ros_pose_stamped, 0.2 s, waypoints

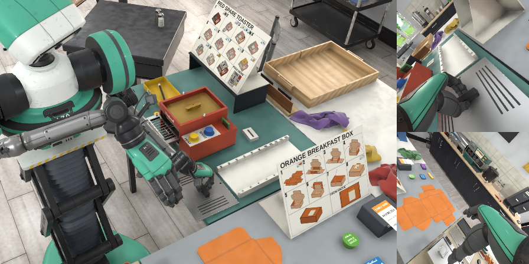R 482 87 520, 0 0 -100, 94 34 0, 96, tips 15 -12 123, 21 106 124, 4 106 125, -13 107 122, -28 104 102. L 233 434 25, 0 -1 -100, -8 -100 1, 12, tips 15 -34 124, 25 -61 125, 6 -61 125, -10 -40 58, -21 -40 53. Base. Camera 1060 -255 1320, -58 45 -68, 58 81 4
right_pose: {position: {x: 0.4818, y: 0.0870, z: 0.5204}, orientation: {x: -0.576, y: -0.818, z: 0.000, w: 0.000}}
right_gripper: {position: 0.0960}
right_thumb: {thumb_x: 0.0150, thumb_y: -0.0120, thumb_z: 0.1231}
right_index: {index_x: 0.0211, index_y: 0.1056, index_z: 0.1242}
right_middle: {middle_x: 0.0040, middle_y: 0.1063, middle_z: 0.1253}
right_ring: {ring_x: -0.0125, ring_y: 0.1067, ring_z: 0.1216}
right_little: {little_x: -0.0281, little_y: 0.1044, little_z: 0.1022}
left_pose: {position: {x: 0.2327, y: 0.4338, z: 0.0249}, orientation: {x: 0.999, y: -0.040, z: 0.000, w: 0.003}}
left_gripper: {position: 0.0121}
left_thumb: {thumb_x: 0.0153, thumb_y: -0.0338, thumb_z: 0.1244}
left_index: {index_x: 0.0248, index_y: -0.0608, index_z: 0.1255}
left_middle: {middle_x: 0.0063, middle_y: -0.0612, middle_z: 0.1255}
left_ring: {ring_x: -0.0098, ring_y: -0.0405, ring_z: 0.0578}
left_little: {little_x: -0.0213, little_y: -0.0403, little_z: 0.0526}
base: {forward: 0.0000, left: 0.0000, turn_left: 0.000}

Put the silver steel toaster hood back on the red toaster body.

right_pose: {position: {x: 0.4816, y: 0.0867, z: 0.5205}, orientation: {x: -0.576, y: -0.818, z: 0.000, w: 0.000}}
left_pose: {position: {x: 0.2314, y: 0.4365, z: 0.0611}, orientation: {x: 0.999, y: -0.043, z: 0.000, w: 0.003}}
left_gripper: {position: 0.0000}
left_thumb: {thumb_x: 0.0184, thumb_y: -0.0615, thumb_z: 0.1125}
left_index: {index_x: 0.0216, index_y: -0.0453, index_z: 0.1195}
left_middle: {middle_x: 0.0054, middle_y: -0.0474, middle_z: 0.1183}
left_ring: {ring_x: -0.0104, ring_y: -0.0410, ring_z: 0.0569}
left_little: {little_x: -0.0212, little_y: -0.0410, little_z: 0.0517}
base: {forward: 0.0000, left: 0.0001, turn_left: 0.000}
